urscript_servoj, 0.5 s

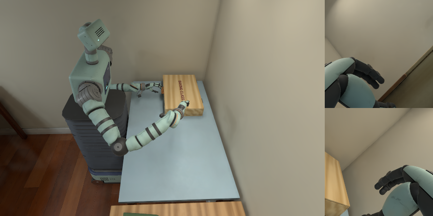R joints 41 52 -15 94 116 -58 -23, 571 -193 267, 32 49 -81, 44 68 59, 48, tips 12 9 104, 18 69 105, 4 69 106. L joints -19 1 -10 120 -51 -8 54, 426 214 88, 82 2 -58, -58 -1 -82, 37, tips 12 -15 104, 18 -64 106, 4 -64 105. Torso joints 259. Base. Camera 410 -979 1042, 3 72 -70, 100 -2 2
servoj([0.7079, 0.9003, -0.2589, 1.6434, 2.0234, -1.0123, -0.4099]) # right
rq_move(104) # right
set_thumb([0.012, 0.009, 0.104]) # right
set_index([0.018, 0.069, 0.105]) # right
set_middle([0.004, 0.069, 0.106]) # right
servoj([-0.3308, 0.0246, -0.1661, 2.1026, -0.8956, -0.1364, 0.9342]) # left
rq_move(139) # left
set_thumb([0.012, -0.015, 0.104]) # left
set_index([0.018, -0.064, 0.106]) # left
set_middle([0.004, -0.064, 0.105]) # left
set_torso([0.259])
set_base([0.000, 0.000, 0.0000])

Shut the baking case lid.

rq_move(103) # right
set_thumb([0.013, 0.009, 0.104]) # right
servoj([-0.3767, 0.0824, -0.2136, 2.2051, -0.8345, -0.2218, 0.9363]) # left
rq_move(61) # left
set_thumb([0.012, 0.000, 0.104]) # left
set_index([0.018, -0.079, 0.106]) # left
set_middle([0.004, -0.079, 0.105]) # left
set_base([0.000, 0.000, 0.0001])
